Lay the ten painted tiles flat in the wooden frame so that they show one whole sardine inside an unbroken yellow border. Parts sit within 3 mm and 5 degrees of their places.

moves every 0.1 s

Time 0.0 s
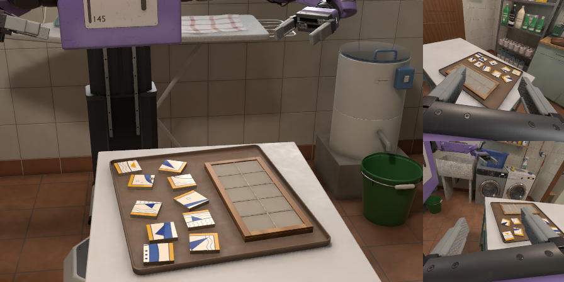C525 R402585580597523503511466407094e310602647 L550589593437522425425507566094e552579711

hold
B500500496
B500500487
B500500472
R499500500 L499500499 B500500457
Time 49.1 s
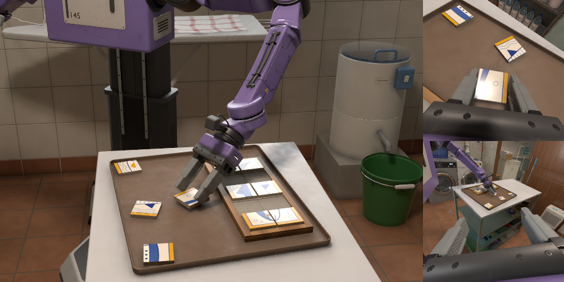C525 R355585612581523447455466417094e318602720 L492653513445565448432500573054e548568604

L521476514500473500500
L531478521500461500500e500448519
L539482526500450500500e496450516
L544489530500444500500e494460511
L547497533500442499500e495475506
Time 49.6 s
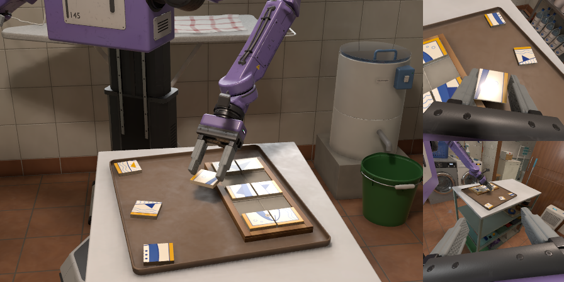C525 R355585612581523447455466417094e317602720 L502645520474565428406499533054e548551610

L546504533500444499500e497491499
L539507529501452499500e499502496
L530508522501463499500e500509493
L519507514501477500500
L510505508500488500500
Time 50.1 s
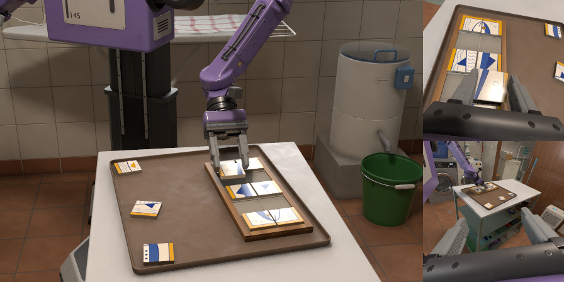C525 R355585612581523447455466417094e317602720 L515647531518565427403500476054e547550610

L504502503
hold
L500500500500499500500
hold
hold
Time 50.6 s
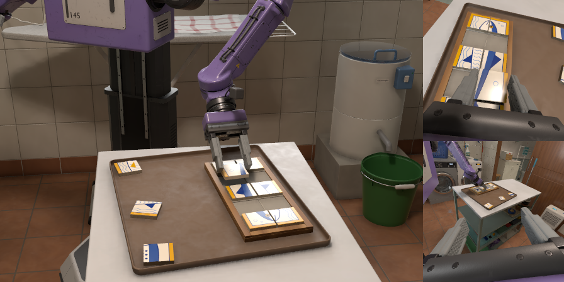C525 R355585612581523447455466417094e318602720 L516648532522565427404500471054e547550609

hold
L500503499
L500508499
L500512499
L500514499
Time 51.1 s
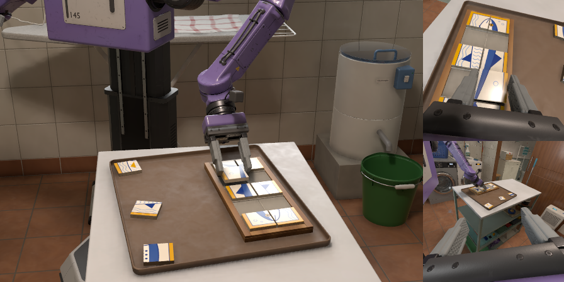C525 R355585612581523447455466417094e318602720 L516649531522565427404500471054e547552609

L500512500
L499509500
L500505500
hold
hold
hold
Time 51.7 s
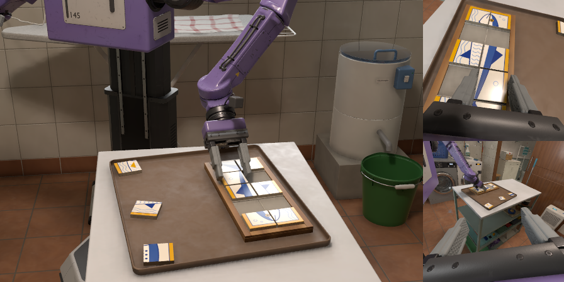C525 R355585612581523447455466417094e318602720 L516653531522565427404500471054e548555608

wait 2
L500501500500500500510
L500500500500500500509
hold
L500500500
L500496500
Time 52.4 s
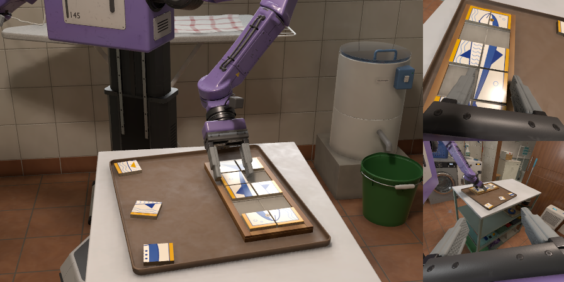C525 R355585612581523447455466417094e318602720 L516653531522565427404500471063e548555608

L500490500
L496486502
L489484504
L477485505500499500500
L464487502501498500500
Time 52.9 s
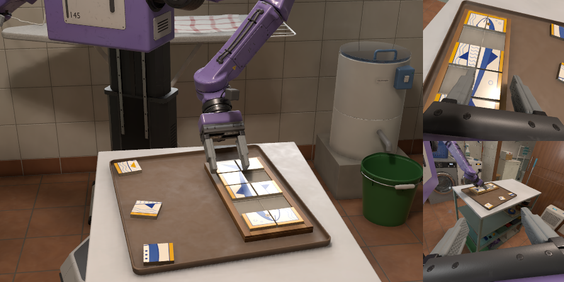C525 R355585612581523447455466417094e318602720 L512648532522565427404500471063e548553609

L450490499501498500460
L439493497502497500460
L430496501502497500464
L424498507502497501500e483579471
L421500516502497501500
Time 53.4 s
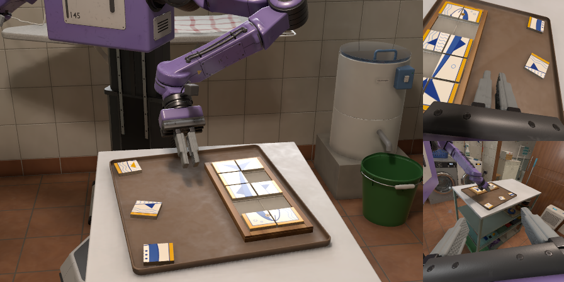C525 R355585612581523447455466417094e318602720 L489646531524567430406500467013e547573602

L420501524501497501500
L422503533501497500500
L427505541501497500500
L435507547502497501500e447553473
L444509551502497501500
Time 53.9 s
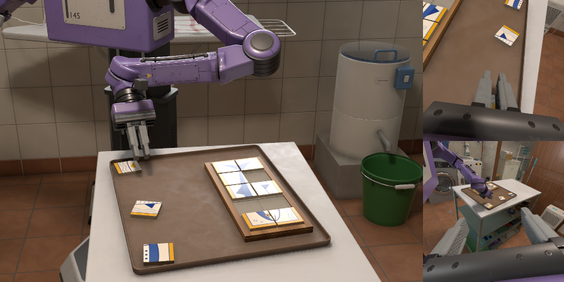C525 R355585612581523447455466417094e317602720 L461647543527568432407500464013e531598589

L455509546502497501500
L465508536
L476506523501498501500
hold
L494502506
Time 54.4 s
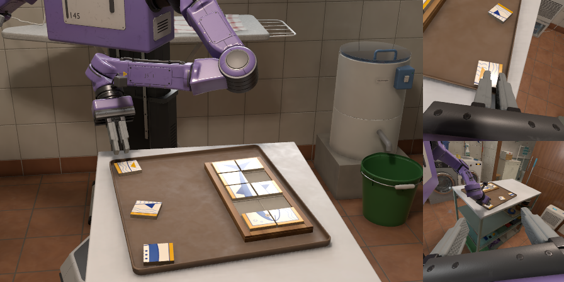C525 R355585612581523447455466417094e317602720 L449650554528569433408500462013e518607582

hold
hold
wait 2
L500504500
L501507500
L501511500
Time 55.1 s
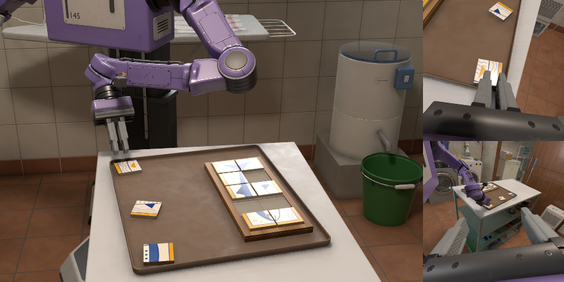C525 R355585612581523447455466417094e317602720 L449651554528570434408500461013e517607582

L501513500
L500513500
L500512500
hold
L500505500
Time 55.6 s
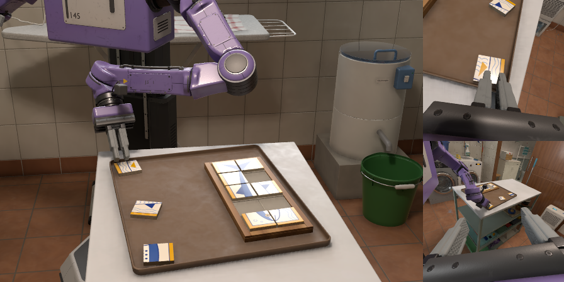C525 R355585612581523447455466417094e317602720 L449655554528569434408500461013e517609584

L500502499
L501501498
L502501496
L503501493
L504501490
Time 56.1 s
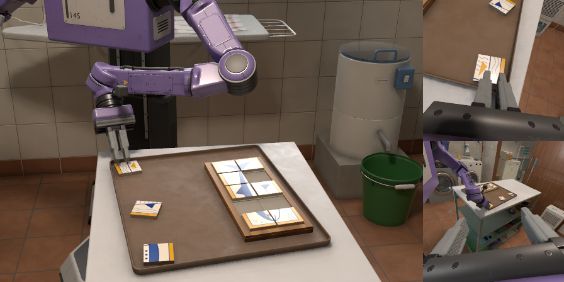C525 R355585612581523447455466417094e317602720 L449655554528569434408500461013e517609584

L505501488
L504501488
L504501490
hold
hold
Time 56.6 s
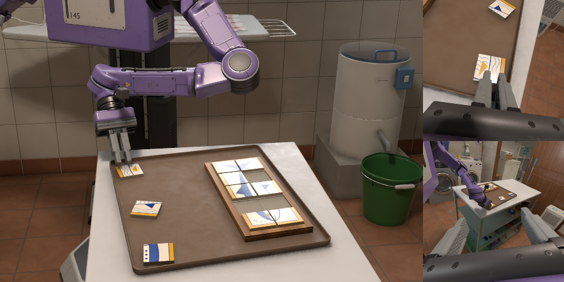C525 R355585612581523447455466417094e317602720 L451656550528570434408500461013e519609585

hold
hold
L501494499
L501488499500501500500e502497499
L500484498500506500500e508494502
L499484496500513500500e517492507
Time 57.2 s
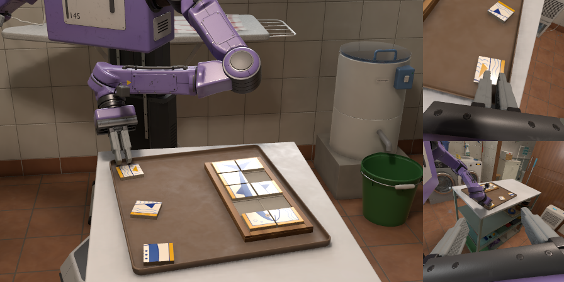C525 R355585612581523447455466417094e317602720 L451653549527570433407500462013e520608585

L493485484500525500500
L487488471500536499540
L488490462500545500540
L493493463500551500533
L504495474500554501500
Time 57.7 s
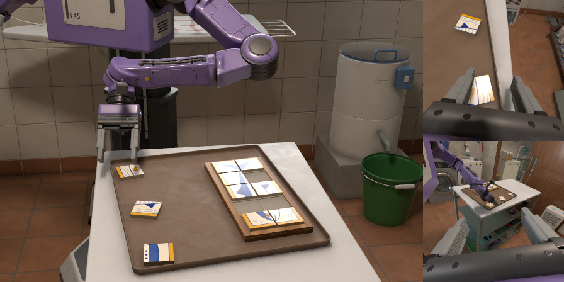C525 R355585612581523447455466417094e317602720 L449649539498570428400502504066e532599590

L513497489500555502500
L518498510501555502500
L519500525501554502500
L515499528501546502500
L510500522500536502500
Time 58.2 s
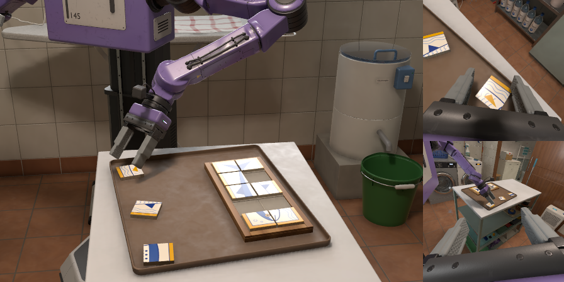C525 R355585612581522447455466417094e317602720 L453649540456570444422501563066e547572603

L506500515500528502500
L504501510500524501500
L504502508500521500500
L503502504500520500500
L502501502499517501500
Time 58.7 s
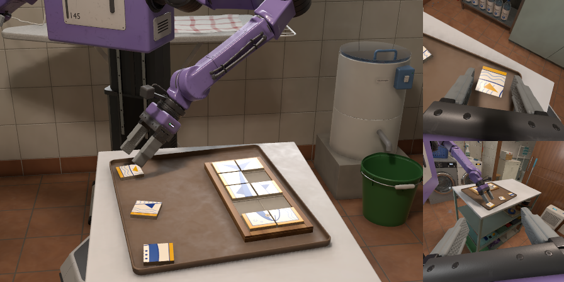C525 R355585612581523447455466417094e317602720 L455649546438570464450500586066e548565605

L500500500500513501500
hold
hold
hold
hold
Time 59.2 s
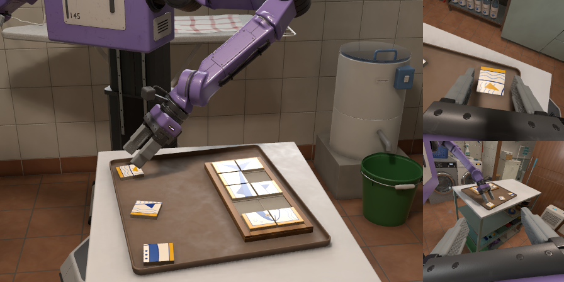C525 R355585612581523447455466417094e317602720 L456650546434570473462500592066e548566605

hold
hold
L500504500
L501508500
L501513500
L501516500
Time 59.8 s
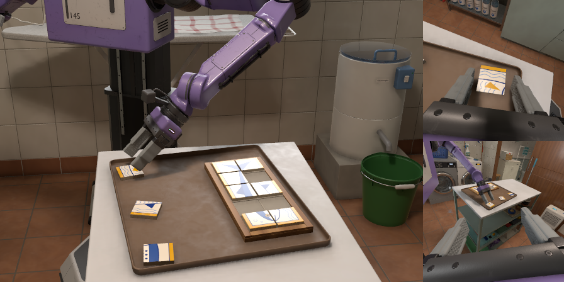C525 R355585612581523447455466417094e317602720 L456652546434570473462500592066e548567604

L500516500
L500513500
L500509500
L500505500500500500480
hold
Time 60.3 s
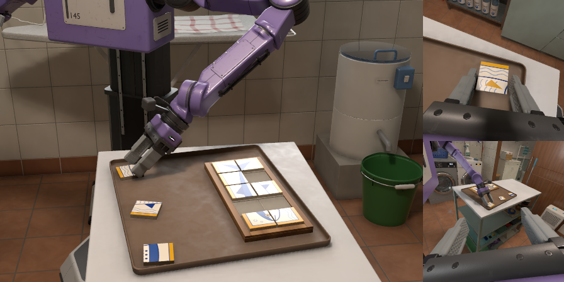C525 R355585612581523447455466417094e317602720 L456656546434570473462500592054e547570603

hold
hold
L501500500
L500494500
L501488500500499500490
L506483496500493500500
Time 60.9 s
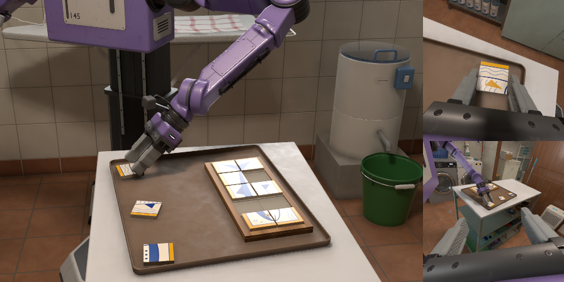C525 R355585612581523447455466417094e317602720 L456654546434570472461500592054e548570604

L512482493500486499500
L517484490500480499500e505481512
L520487488500477499500e506489515
L522490486500475500500e507497517
L525491484500472500500
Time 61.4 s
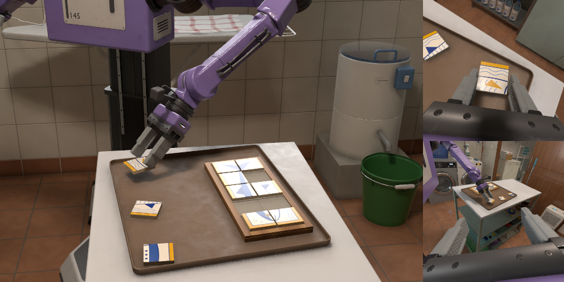C525 R355585612581523447455466417094e317602720 L463649542444571457440500580054e549564608

L532492478501464500500
L542491471501453499500
L550490466501445499500
L554490465500440499500
L556491468500438500500
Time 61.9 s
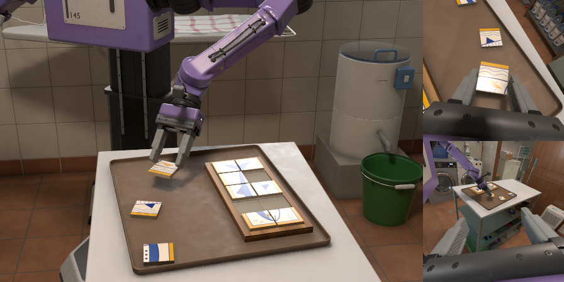C525 R355585612581523447455466417094e317602720 L479646533479573435405500531054e551565612

L557493472501438500500
L558494474501437500500
L558496475502438500500
L558497475502437500500
L557498475503438500500
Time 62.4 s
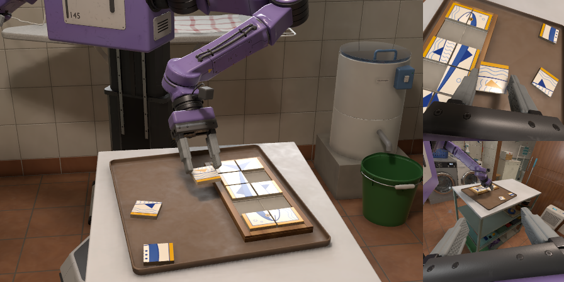C525 R355585612581523446455466417094e318602720 L502645523531574440412499453054e547572604

L556500476503437501500e476522463
L555501476503438502500e474523464
L554503477502438502500e472523465
L553504478502438502500e469520465
L551505480501439502500
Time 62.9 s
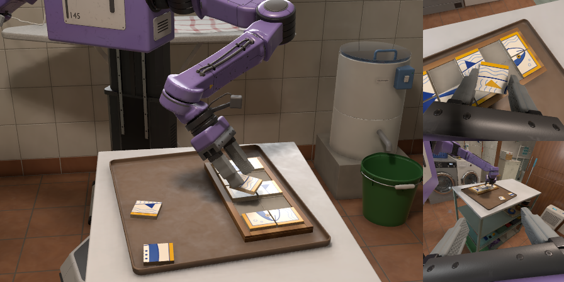C525 R355585612581523446455466417094e318602720 L523645515563576481472500404054e539579590

L547505481501442503500
L539505484500452502500
L529504488500463502500
L518503493500476501500
hold
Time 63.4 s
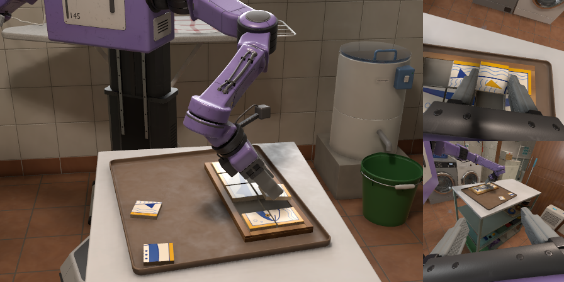C525 R355585612581523446455466417094e317602720 L536646510562577516526500403054e527584579

hold
hold
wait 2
L500504500
L500508500
L500513500
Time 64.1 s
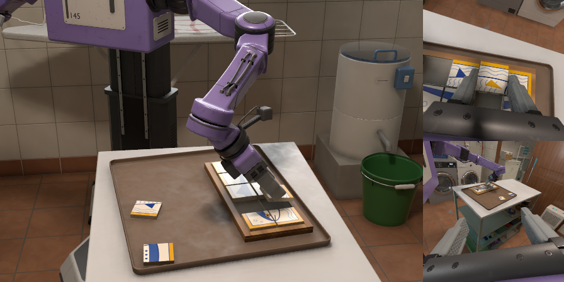C525 R355585612581523447455466417094e317602720 L537647509561577518529500404054e526584578

L500514500
L500513500
L500509500
L500505500
hold
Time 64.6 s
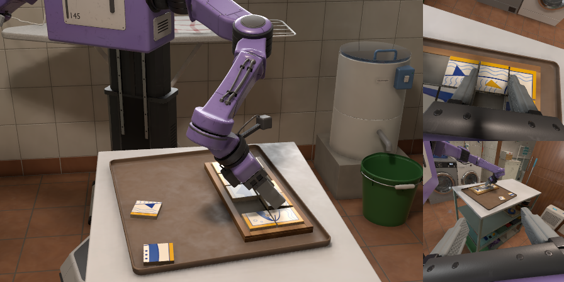C525 R355585612581523447455466417094e317602720 L537652509561577518529500404054e525586577

hold
hold
L500500500500500500510
L500500500500500500509
hold
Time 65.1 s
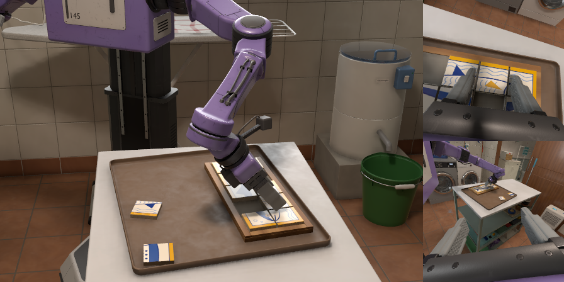C525 R355585612581523447455466417094e317602720 L537652509561577518529500404063e525586577

hold
L500499500
L500494500
L499488499500501500500
L493484495500506499500
L485483488500514498500
L470485476501527496500
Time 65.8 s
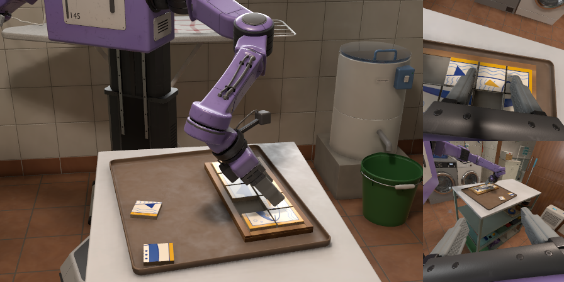C525 R355585612581523447455466417094e317602720 L535648508562577515524500403063e525585577

L456488465500539494500
L444491455500549492500e490503495
L436494451498555491500e491507496
L432497449497559491500
L430500448495560491500
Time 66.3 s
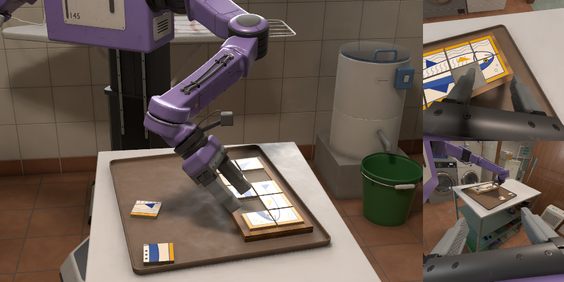C525 R355585612581523447455466417094e317602720 L517645492567571476466500406063e522585575

L429504448494561492500
L428506449493560494500
L430509451492559495500
L433510455492556497500
L444510464492547498500
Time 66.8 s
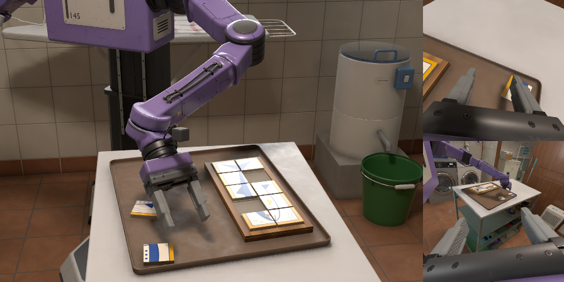C525 R355585612581523447455466417094e317602720 L492647472536562430411501455063e520589575

L457508473494537499500e497511502
L473505484496523500500
hold
hold
L499501499
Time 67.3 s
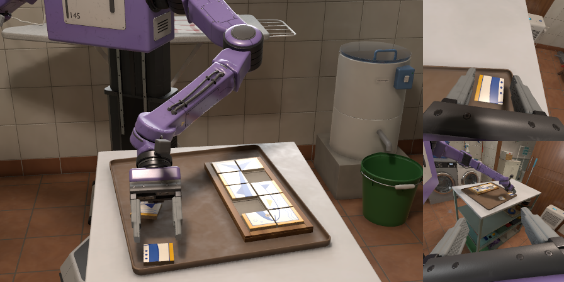C525 R355585612581523447455466417094e317602720 L481649465512558419401500485063e519592575

hold
hold
L500504500
L501508500
L501513500
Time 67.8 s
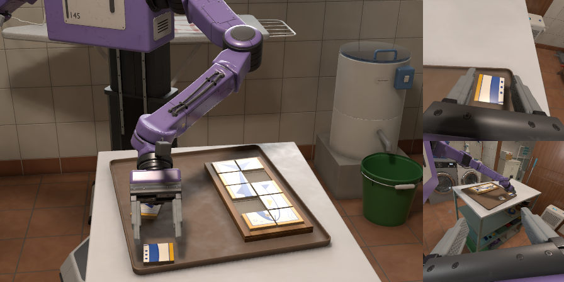C525 R355585612581523447455466417094e317602720 L481650465511557419401500486063e519592575

L500516500
L500516500
L500513500
L500509500
L500505500500500500483
